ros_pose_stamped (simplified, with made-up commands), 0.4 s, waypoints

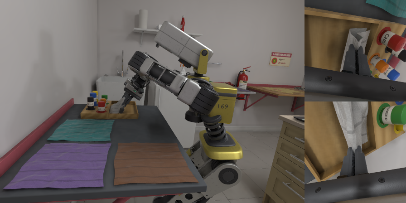R 477 -329 73, 53 13 -84, 81 21 55, 3. L 430 -138 74, 53 13 -84, 81 21 55, 3. Base. Camera 182 867 363, 8 -97 -25, -99 -10 6
right_pose: {position: {x: 0.4775, y: -0.3294, z: 0.0732}, orientation: {x: 0.588, y: 0.757, z: 0.225, w: 0.175}}
right_gripper: {position: 0.0026}
left_pose: {position: {x: 0.4298, y: -0.1380, z: 0.0736}, orientation: {x: 0.588, y: 0.757, z: 0.225, w: 0.175}}
left_gripper: {position: 0.0026}
base: {forward: 0.0000, left: 0.0000, turn_left: 0.000}

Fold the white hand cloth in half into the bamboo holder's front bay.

right_pose: {position: {x: 0.4599, y: -0.3340, z: 0.0570}, orientation: {x: 0.583, y: 0.750, z: 0.247, w: 0.191}}
right_gripper: {position: 0.0055}
left_pose: {position: {x: 0.4116, y: -0.1427, z: 0.0572}, orientation: {x: 0.583, y: 0.750, z: 0.248, w: 0.192}}
left_gripper: {position: 0.0043}
base: {forward: 0.0000, left: 0.0000, turn_left: -0.001}
